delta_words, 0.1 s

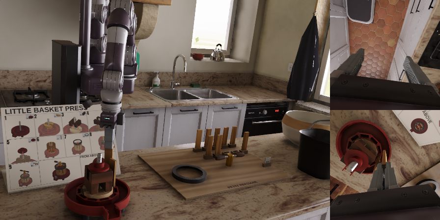R -153 432 1097, 1 100 1, 7 -1 100, 8. L -357 270 2091, 0 100 0, -50 0 87, 94. Base. Camera 623, 2 26 97, 100 -10 0

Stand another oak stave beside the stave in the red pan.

R left 14 down 11 near 10 cw 1 close 8 L right 0 B500500500
